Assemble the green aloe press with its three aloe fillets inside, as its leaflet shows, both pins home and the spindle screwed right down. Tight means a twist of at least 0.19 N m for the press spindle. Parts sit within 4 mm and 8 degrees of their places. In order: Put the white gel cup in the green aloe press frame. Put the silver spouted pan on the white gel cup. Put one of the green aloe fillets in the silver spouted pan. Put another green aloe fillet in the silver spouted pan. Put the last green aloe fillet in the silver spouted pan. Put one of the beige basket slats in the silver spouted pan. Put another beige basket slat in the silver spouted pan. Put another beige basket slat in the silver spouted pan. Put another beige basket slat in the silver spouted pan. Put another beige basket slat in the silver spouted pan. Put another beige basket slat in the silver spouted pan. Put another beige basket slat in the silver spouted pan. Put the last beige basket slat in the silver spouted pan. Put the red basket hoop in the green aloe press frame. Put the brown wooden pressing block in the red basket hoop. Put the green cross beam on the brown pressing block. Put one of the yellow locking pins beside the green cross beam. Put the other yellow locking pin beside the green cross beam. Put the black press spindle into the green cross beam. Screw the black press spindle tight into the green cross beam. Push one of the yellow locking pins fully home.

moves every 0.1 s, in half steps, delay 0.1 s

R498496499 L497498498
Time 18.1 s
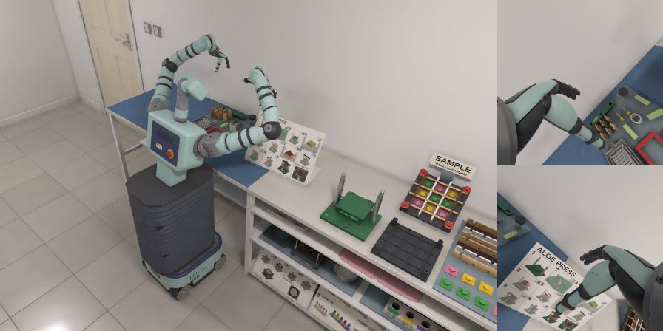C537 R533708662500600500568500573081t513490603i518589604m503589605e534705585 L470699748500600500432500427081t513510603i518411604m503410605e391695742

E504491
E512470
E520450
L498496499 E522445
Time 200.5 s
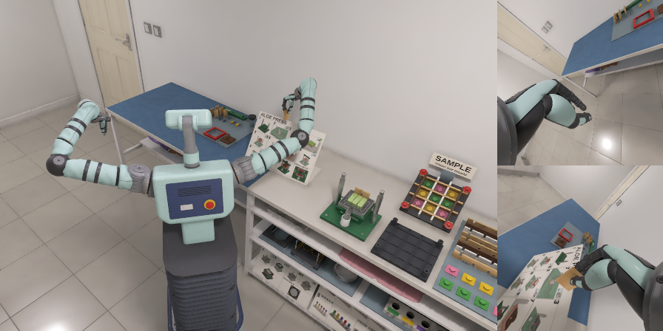C537 R561722662492599493434500575003t512533605i519549605m505548605e569721593 L333729611500600500511500401001t513471604i513451605m506463562e320712522

B496497499
B491494497
B483489495
R509494486502500502500 B476483494
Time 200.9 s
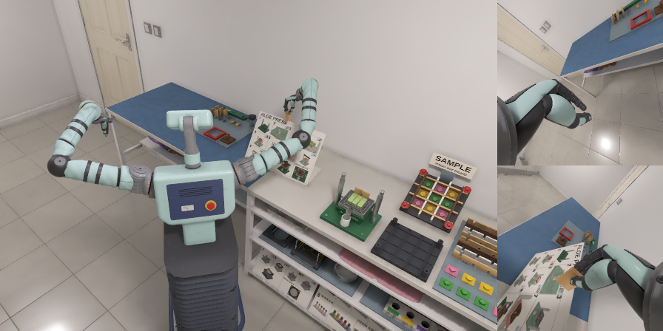C537 R564722660493599492434501575003t512533605i519549605m505548605e572721589 L335731611500600499510499401001t513471604i513451605m506463562e323712519

B469478492
R510500492 B463475489
B457471488
B452468487
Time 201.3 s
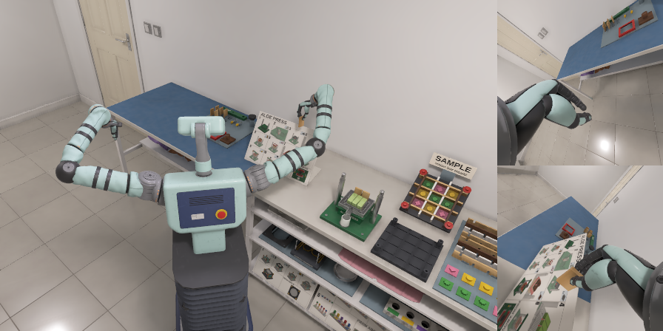C537 R582722643492599493436500577003t512533605i519549605m505548605e586720574 L351729600500600500508500400001t513471604i513451605m506463562e334712511

B448465486
B446463485
B444462485
B442462484
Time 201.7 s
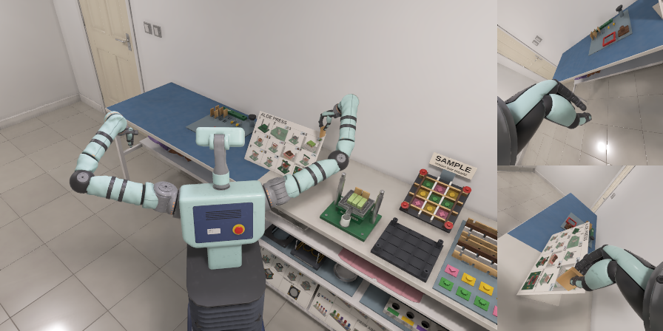C537 R607722617492599494440500580003t512533605i519549605m505548605e607720550 L375729585500600500503500400001t513471604i513451605m506463562e353712497

B443462484
B445462485
B447464485
B449466486
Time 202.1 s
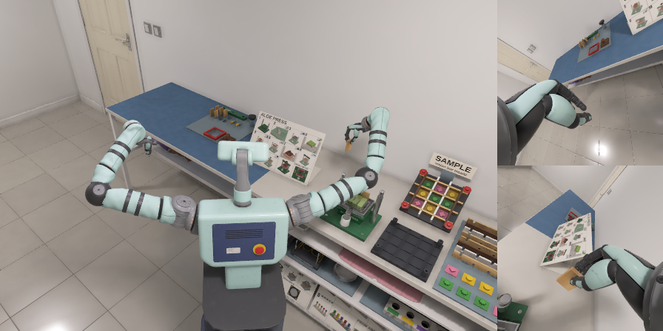C537 R632722589491599494444500583003t512533605i519549605m505548605e629720522 L399729567500600500498500400001t513471604i513451605m506463562e373712481

B454469487
B459473489
B465476491
B472480492
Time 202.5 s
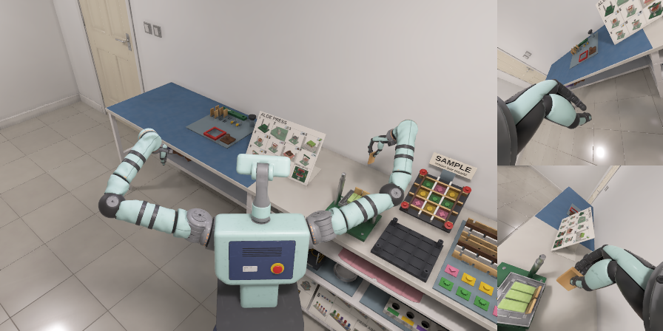C537 R652722565491599495447500585003t512533605i519549605m505548605e647720497 L418729552500600500495500400001t513471604i513451605m506463562e389712467

B479485494
B485491496
B493496498
hold
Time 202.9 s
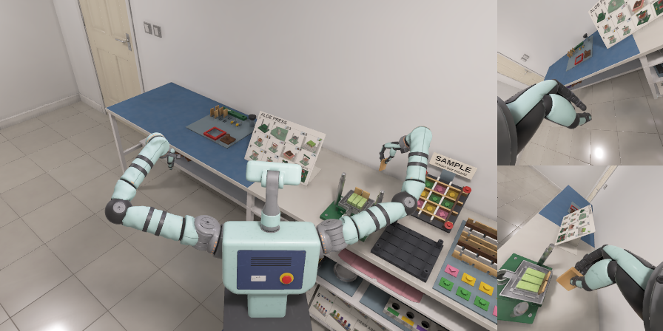C537 R660722555491599495448500586003t512533605i519549605m505548605e655721485 L426729546500600500493500400001t513471604i513451605m506463562e397712460

hold
hold
hold
hold
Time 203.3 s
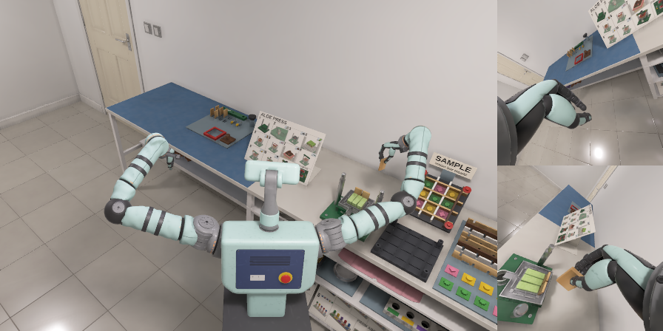C537 R659722555491599494448500586003t512533605i519549605m505548605e655721484 L425730547500600500493500400001t513471604i513451605m506463562e397712459

hold
hold
hold
R496512497500494500500
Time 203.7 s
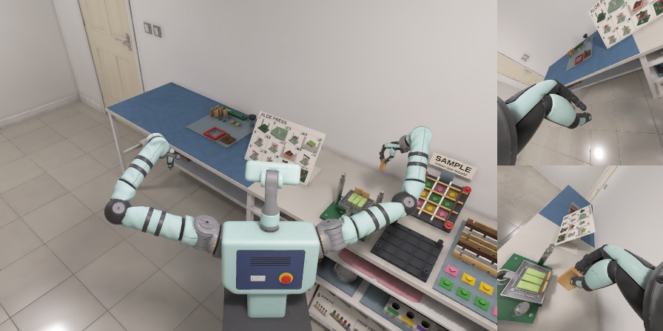C537 R659722555491599495448500586003t512533605i519549605m505548605e655720484 L425730546500600500493500400001t513471604i513451605m506463562e397712459

R493532493502488500500
R492558487502482502500
R488580485502474502500
R486590486502470502500e513528474
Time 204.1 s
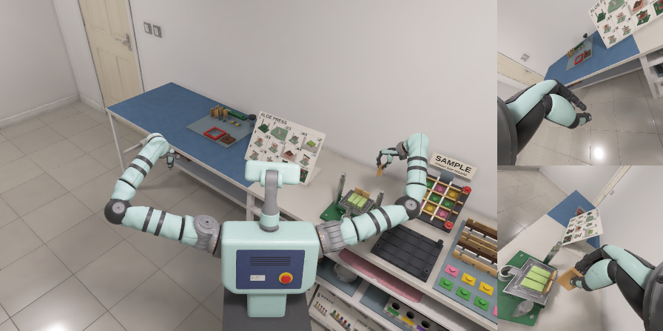C537 R658732554491599495439499579003t512533605i519549605m505548605e657722479 L425730546500600500493500400001t513471604i513451605m506463562e397712459

R484590486502468504500e513554488
R486584486502470504500e512576500
R490574487502474502500e509578509
R493556491500484500500e503558506
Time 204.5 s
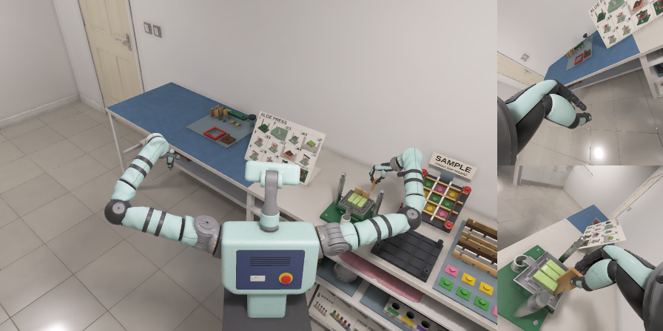C537 R655751552491599495423496564003t511533605i519549605m505548605e659732476 L425730546500600500493500400001t513471604i513451605m506463562e397713459

R495538493
R497518492500500500500
hold
hold
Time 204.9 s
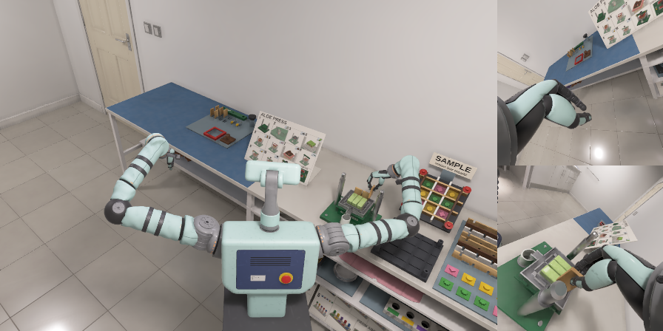C537 R654759550491599495420496560003t511533605i519549605m505548605e660740475 L425730546500600500493500400001t513471604i513451605m506463562e397712459

hold
R498510496500504500500
R497524494500508500500
R499528494
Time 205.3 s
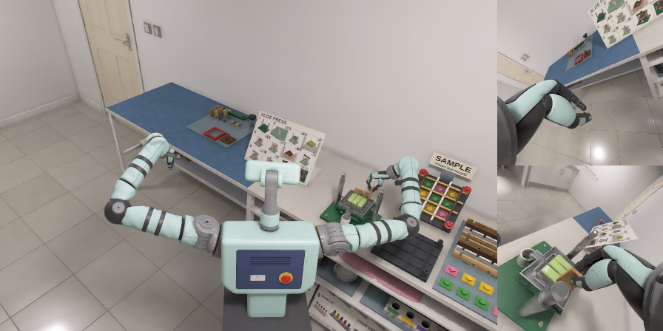C537 R654761551491599495421496562003t511533605i519549605m505548605e660741475 L425730546500600500493500400001t513471604i513451605m506463562e397712459

R500528496500502500500
R498530498
R498528500
R496522500
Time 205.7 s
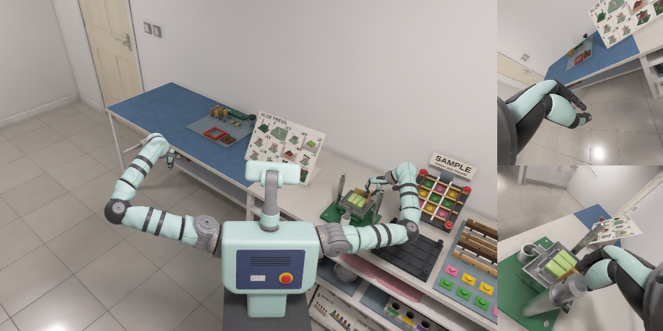C537 R654768551491599495423496563003t511533605i519549605m505548605e661746473 L425730546500600500493500400001t513471604i513451605m506463562e397712459

R496516500t500515494i500493498m500490495
R498508500
hold
hold
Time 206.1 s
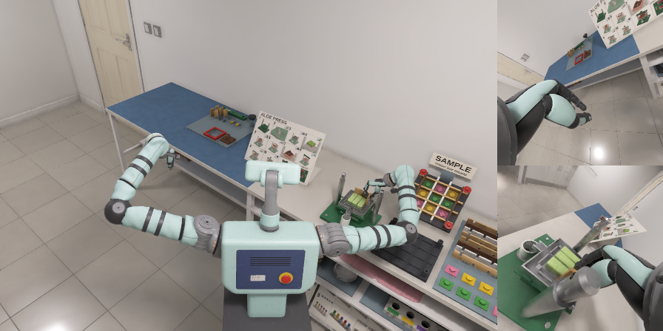C537 R653772551491599495423496563003t511532605i520548605m506548605e660749473 L425730546500600500493500400001t513471604i513451605m506463562e397712459

Rt501516494i499495498
hold
R500498496500502498500
R500498496500504498500
R500500496
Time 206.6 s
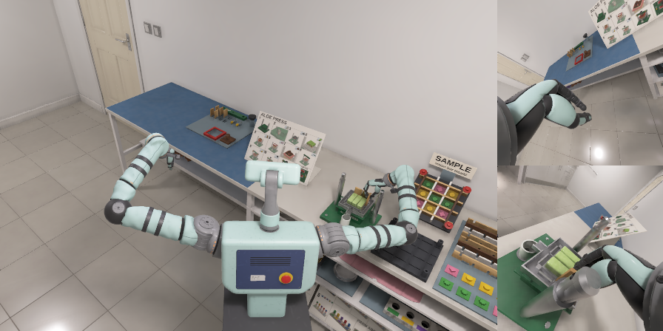C537 R654772551491599495423497564003t511532605i521547605m506548605e660749473 L425730546500600500493500400001t513471604i513451605m506463562e397712459

R500500496
R498502496
R498506498t502516494m498490495
R500510498
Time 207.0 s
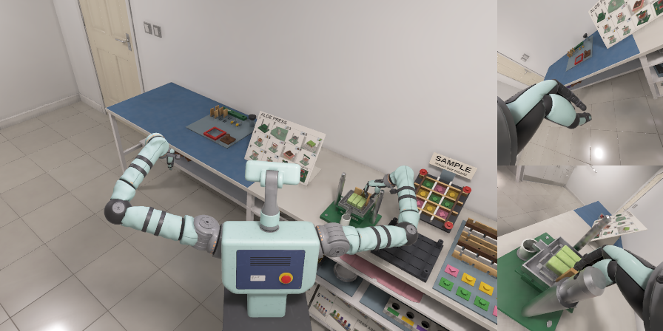C537 R653773551492600495424497565003t511532605i521547605m506548605e661749472 L425730546500600500493500400001t513471604i513451605m506463562e397712459

R500516498
hold
R500504498
hold
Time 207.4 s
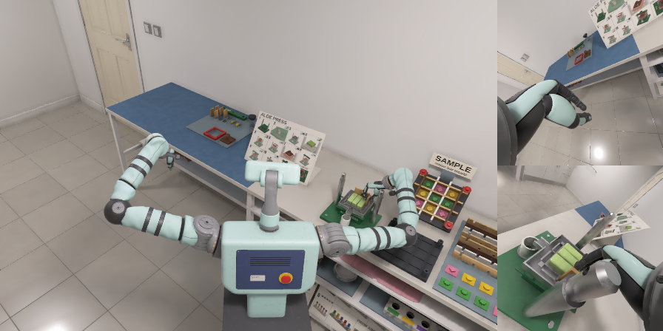C537 R653775551492599495424497564003t511532605i521548605m505548605e660751472 L425730546500600500493500400001t513471604i513451605m506463562e397712459

R500498496
Rt502512496i499496498m500493497
Rt501504499i499499500m500498499
Rt500499500i500501500m500501500
Rt500499500i500501500m500501500
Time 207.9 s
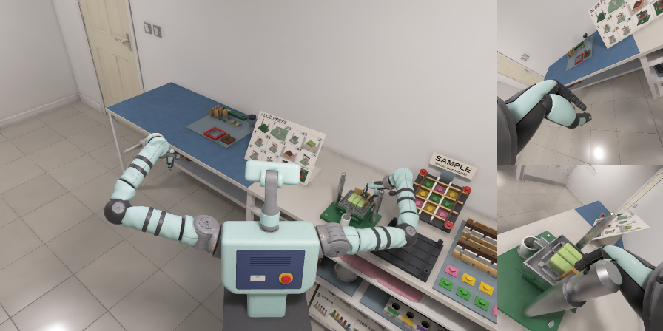C537 R653775551492600495424497564005t511531605i521549605m505549605e660751472 L425730546500600500493500400001t513471604i513451605m506463562e397712459

Rt500498500i500502500m500502500
Rt500498500i500503500m500502500
Rt500493500i500506500m500506500
Rt501494500i500504500m500505500
Rm500503500
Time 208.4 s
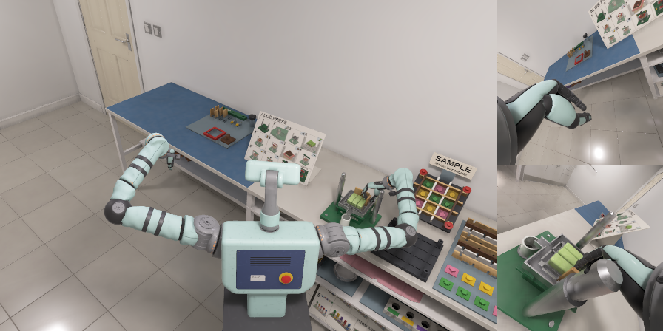C537 R654776551492599495424497564014t511527605i521553605m505553605e660751472 L425730546500600500493500400001t513471604i513451605m506463562e397712459

hold
Ri499500500
hold
R500494498m501500500
R498480498
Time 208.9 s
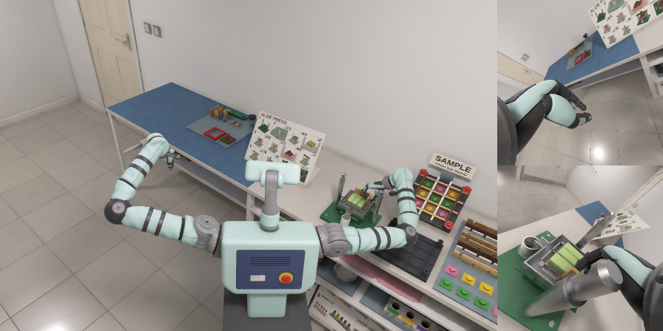C537 R654775551492599495424497564018t512524605i520555605m505555605e660751472 L425730546500600500493500400001t513471604i513451605m506463562e397712459

R496464500502500500500
R495448509504502498500
R492434517507504495500
R487422526511506491500
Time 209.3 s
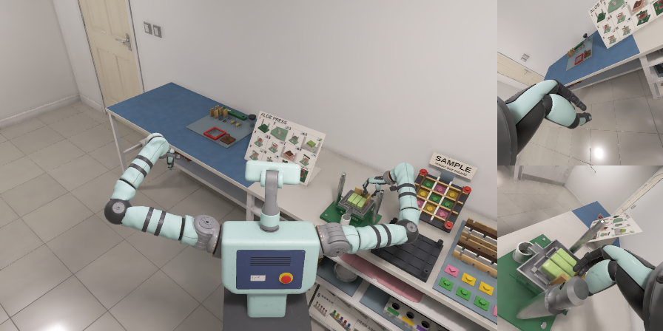C537 R653767553493600497424497565018t512524605i520555605m506555605e661747473 L425730546500600500493500400001t513471604i513451605m506463562e397712459

R484414534514508486500
R485410538516508486500
R485412538515508488500
R485412538515508488500
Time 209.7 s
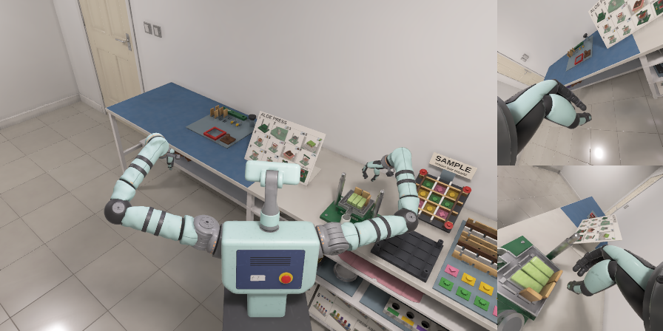C537 R650749561503600506428498569018t512524605i520555605m506555605e659737478 L425730546500600500493500400001t513471604i513451605m506463562e397712459

R485416538517506488500
R487436528513506490500
R492456517509504493500
R497476506
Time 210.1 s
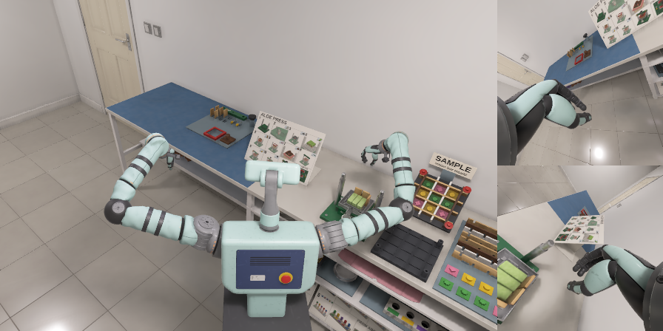C537 R648733569512598515431497572018t512524605i520555605m506555605e656731487 L425730546500600500493500400001t513471604i513451605m506463562e397712459

hold
R500498498
hold
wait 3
R501498496
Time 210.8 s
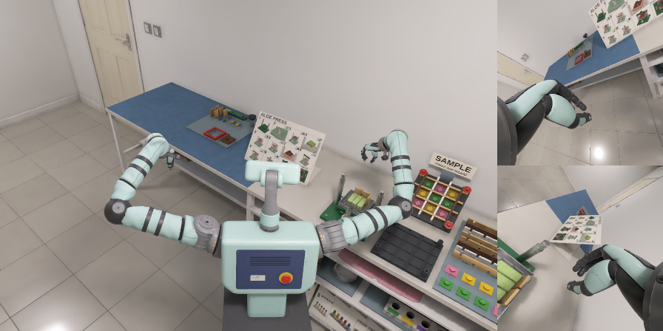C537 R648732570513598516431497572018t512524605i520555605m506555605e656730488 L425730546500600500493500400001t513471604i513451605m506463562e397712459

hold
R500498498
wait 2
B501501500
B504503500
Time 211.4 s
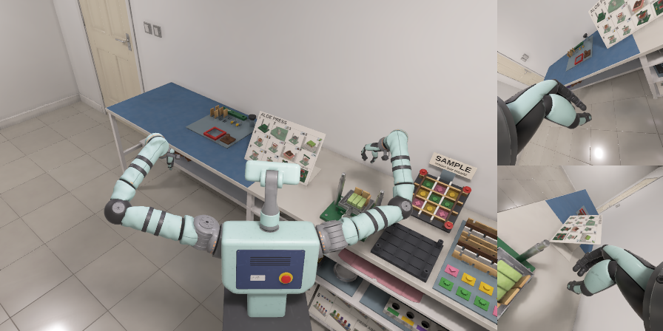C537 R648732570513598516431497572018t512524605i520555605m506555605e656730488 L425730546500600500493500400001t513471604i513451605m506463562e397712459

B508505501
B512508502
B517512502
B521515502
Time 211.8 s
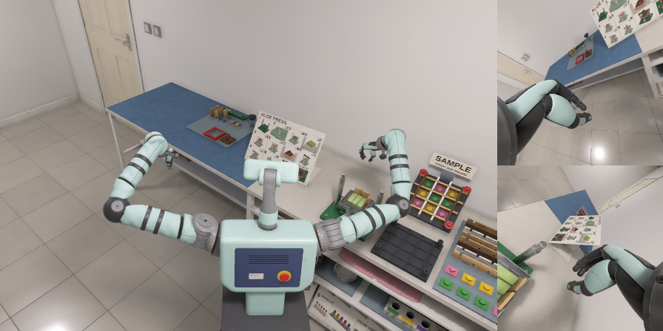C537 R646732573512598516431497572018t512524605i520555605m506555605e653730492 L423729549500600500493500400001t513471604i513451605m506463562e395712462

B525518503
B529520504
B533523504
B537525504
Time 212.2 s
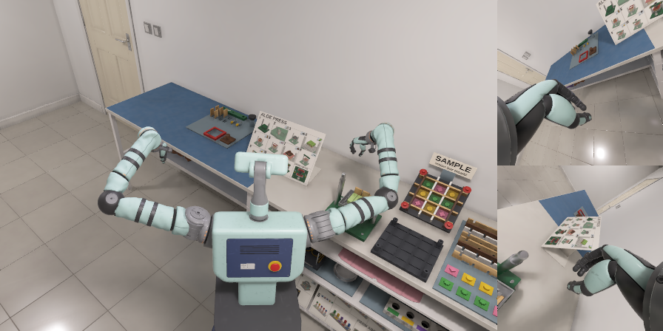C537 R636732585512598516430497571018t512524605i520555605m506555605e645730504 L414730558500600500494500400001t513471604i513451605m506463562e387712471

B540528504
B543530505
B546532506
B549534506
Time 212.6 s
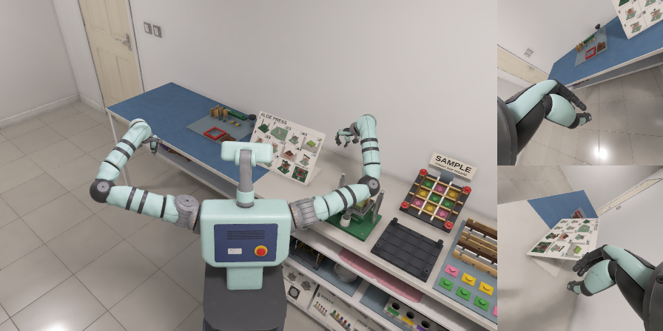C537 R622732604512598517429497570018t512524605i520555605m506555605e631730523 L400730574500600500496500400001t513471604i513451605m506463562e374712487

B551536506
L498498498 B553537506
B555539506
B557540507
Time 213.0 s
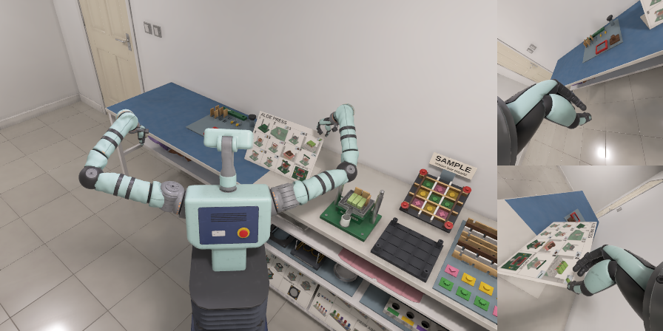C537 R603732628512598517428497569018t512524605i520555605m506555605e613730546 L381730594500600500497500400001t513471604i513451605m506463562e357712506

B558541507
B559541507
B560542507
B560542507
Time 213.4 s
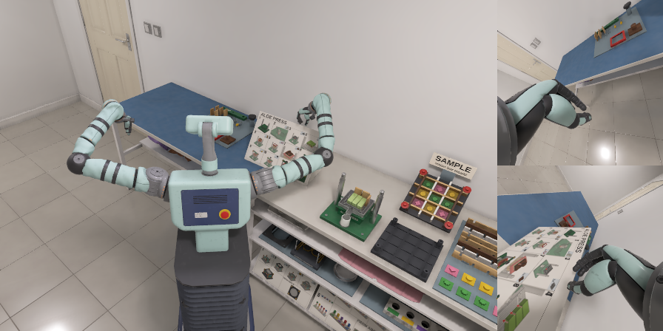C537 R580732654512598517426497568018t512524605i520555605m506555605e592730573 L359730616500600500500500400001t513471604i513451605m506463562e337712527

B560542507
B560542507
B559542507
B558541507
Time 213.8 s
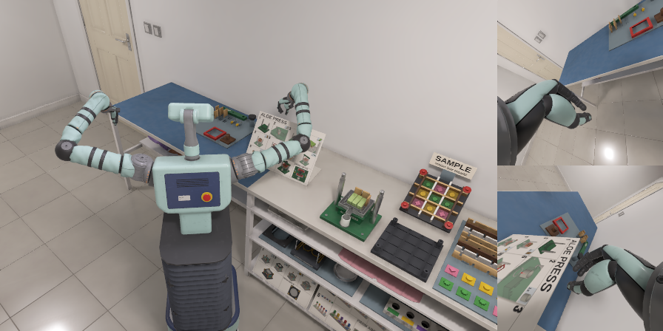C537 R556732682511598517425497566018t512524605i520555605m506555605e570730601 L336730638500600500502500400001t513471604i513451605m506463562e315712549

B557540507
B556539506
B554538506
B552536506
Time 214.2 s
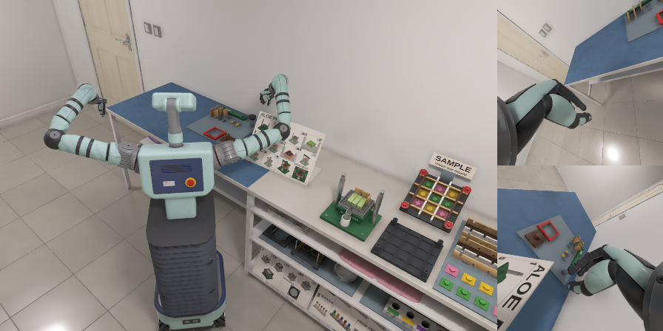C537 R532732707511598517424497564018t512524605i520555605m506555605e548730626 L313730659500600500504500400001t513471604i513451605m506463562e295712569

B550535506
B547533506
B544531505
B541529505
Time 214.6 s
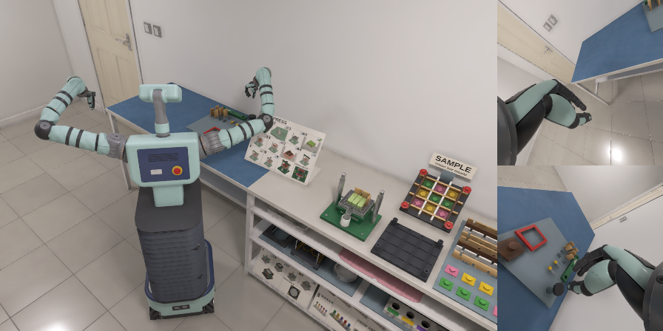C537 R511732729511598518422497563018t512524605i520555605m506555605e529730648 L293730677500600500506500400001t513471604i513451605m506463562e276712587

B538526504
B534523504
B531521504
B527519503
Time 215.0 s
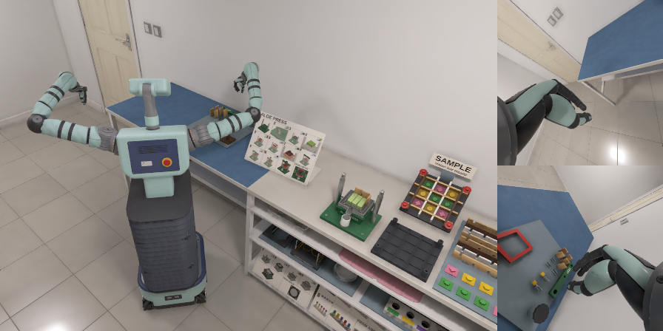C537 R495732745510598518422497562018t512524605i520555605m506555605e514730665 L277730691500600500507500400001t513471604i513451605m506463562e262712600

B523516502
B518513502
B514510502
B510507501
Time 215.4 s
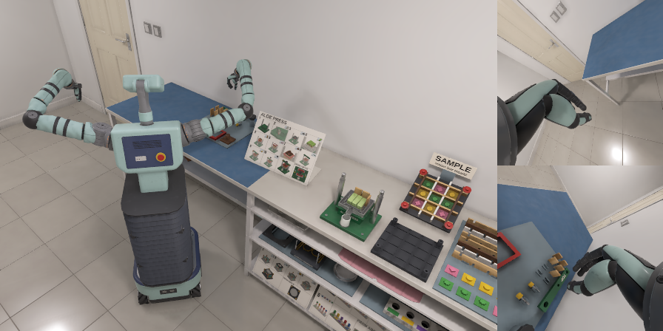C537 R484732755510598518421497561018t512524605i520555605m506555605e505730675 L268730699500600500508500400001t513471604i513451605m506463562e253712608

B506504501
hold
hold
hold
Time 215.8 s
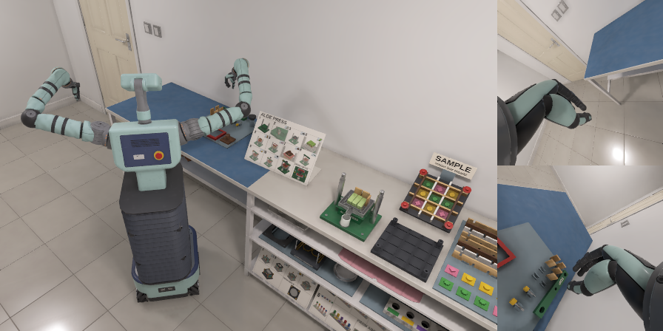C537 R482732758510598518421497561018t512524605i520555605m506555605e502730678 L265730701500600500508500400001t513471604i513451605m506463562e251712610

hold
hold
R494514510
R489534522502500498500
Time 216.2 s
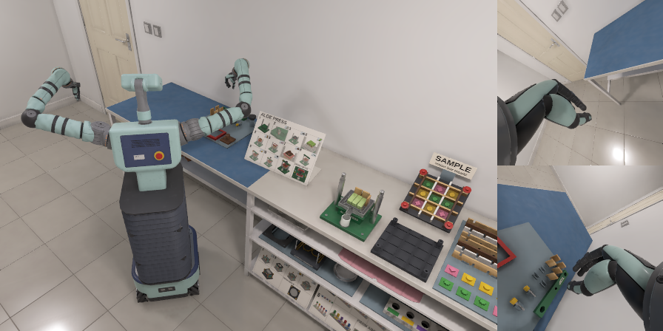C537 R482732758510598518421497561018t512524605i520555605m506555605e502730678 L265730701500600500508500400001t513471604i513451605m506463562e251712610

R485558538502502496500
R481576552502502496500
R476584557504500496500
R474586559504500496500
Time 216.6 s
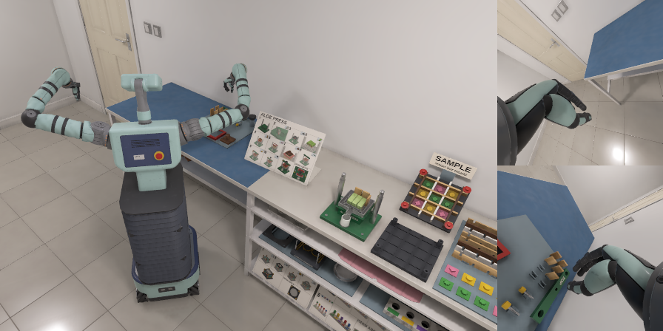C537 R479744766512598518421498562018t512524605i520555605m506555605e499737683 L265730701500600500508500400001t513471604i513451605m506463562e251712610

R476584557504502494500
R476584557506502494500
R476586557506502496500
R477584555504502496500
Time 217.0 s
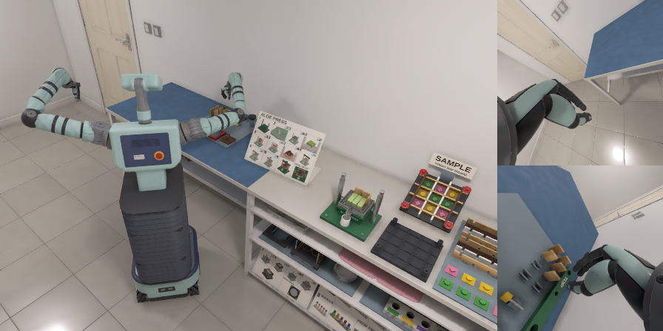C537 R474764780515597521422499562018t512524605i520555605m506555605e492748691 L265730701500600500508500400001t513471604i513451605m506463562e251712610

R483580544504502496500
R487574530504502496500
R494566516
R498556504
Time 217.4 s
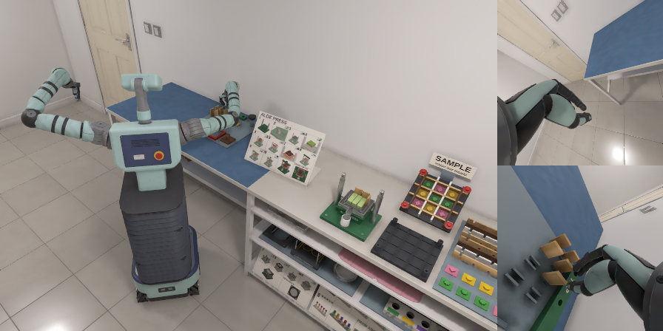C537 R471783790518596522422500563018t512524605i520555605m506555605e484756697 L265730701500600500508500400001t513471604i513451605m506463562e251712610

R502540498
R500526496
R500512496
hold
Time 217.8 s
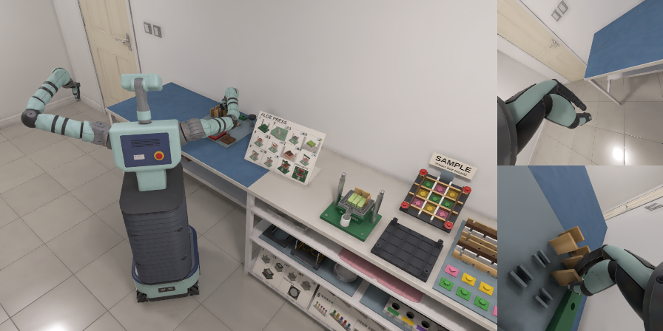C537 R470793791518596523422500563018t512524605i520555605m506555605e483761697 L265730701500600500508500400001t513471604i513451605m506463562e251712610

hold
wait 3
R500494500
hold
hold
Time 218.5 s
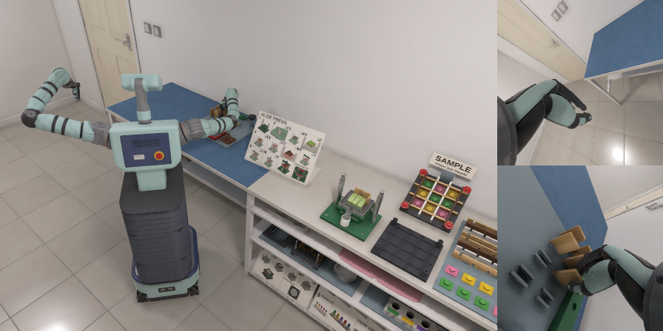C537 R470793791518596523422500563018t512524605i520555605m506555605e483761697 L265730701500600500508500400001t513471604i513451605m506463562e251712610

hold
Rt501507499i500496500m500495500
hold
Ri500496500m500495500
Rt500504500i500495500m500495500
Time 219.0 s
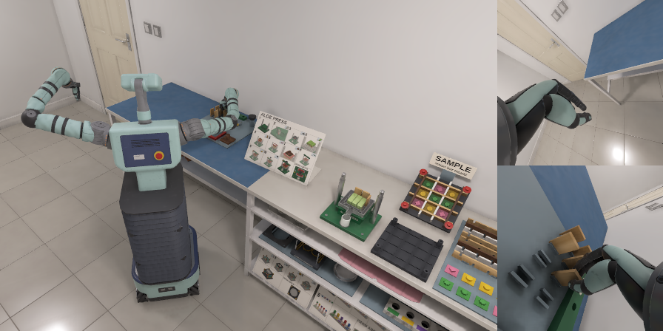C537 R470793791519596523422500563011t513528604i520552605m506552605e483761697 L265730701500600500508500400001t513471604i513451605m506463562e251712610

Rt500503500m500495500
Rt500498500i500495500m500499500
Rt500501500i500499500m499499500
Rt501508498i499498499m499496498
